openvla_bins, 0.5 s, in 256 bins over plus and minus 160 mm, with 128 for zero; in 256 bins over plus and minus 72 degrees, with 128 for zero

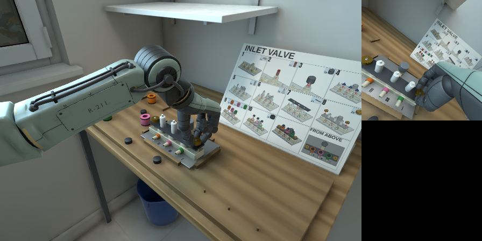R 42 48 610, 3 85 53, 74 -37 56, 15, tips 19 39 149, 31 72 150, 7 74 150, -13 49 71. Base. Camera 448, -2 -86 -52

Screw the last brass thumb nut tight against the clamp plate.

128 128 128 130 175 156 1 128 128 128 128 128 128 128 128 128 128 129 126 128 128 128
